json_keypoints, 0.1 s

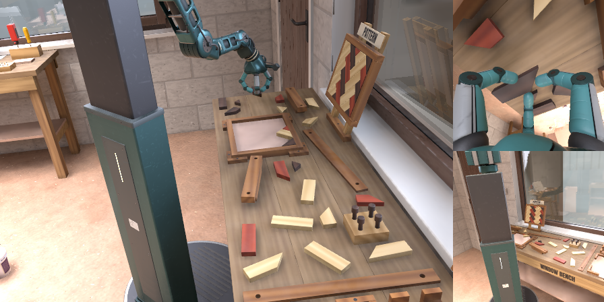R 536 44 855, -1 1 -100, -95 32 1, 34, tips 0 -28 137, 18 11 134, -22 13 136. Base. Camera -709 -963 1479, 63 61 -48, 66 -75 -10
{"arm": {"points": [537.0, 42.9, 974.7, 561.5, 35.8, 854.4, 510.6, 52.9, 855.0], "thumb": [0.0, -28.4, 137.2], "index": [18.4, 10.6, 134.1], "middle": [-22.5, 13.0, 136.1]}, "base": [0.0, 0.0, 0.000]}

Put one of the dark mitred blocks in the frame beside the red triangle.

{"arm": {"points": [527.6, 23.7, 989.6, 540.7, 12.8, 869.2, 509.7, 37.0, 870.1], "thumb": [0.0, -22.4, 133.3], "index": [17.4, 10.6, 134.0], "middle": [-16.1, 9.3, 132.5]}, "base": [0.2, 0.0, 0.000]}
